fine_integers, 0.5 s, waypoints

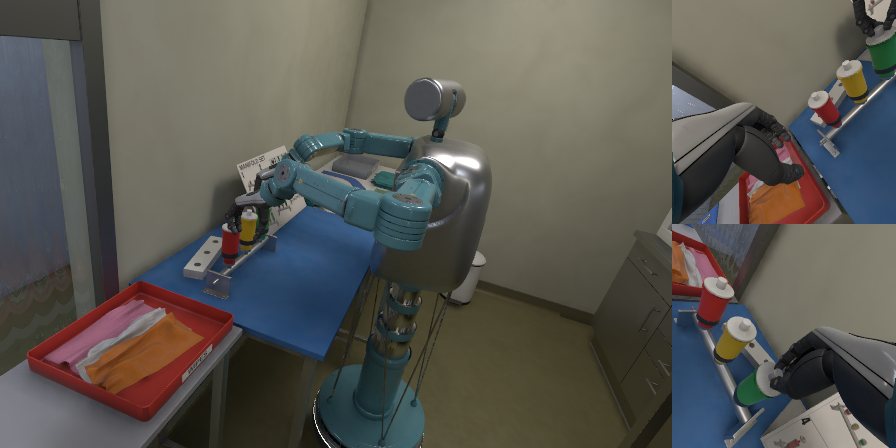R 529 106 216, 4 5 -100, 89 44 6, 4, tips 15 36 124, 21 61 126, 4 49 124. L 421 416 257, 7 -1 -100, -99 8 -7, 40, tips 15 -19 124, 21 -74 126, 4 -74 126. Base. Camera 3 1214 724, 22 -88 -41, -93 -31 17
52883,10583,21585,16478,26584,960,363,1521,3633,12417,2074,6056,12570,412,4935,12365,42150,41631,25705,-20984,22771,-808,3972,1547,-1913,12443,2148,-7392,12554,373,-7379,12562,0,0,0

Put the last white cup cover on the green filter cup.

52883,10583,20985,16486,26586,961,0,1629,4025,12322,2074,5652,12468,414,4902,12356,42162,41629,25815,-20982,22770,-812,3967,1532,-1927,12443,2143,-7323,12550,377,-7386,12558,29,-58,1
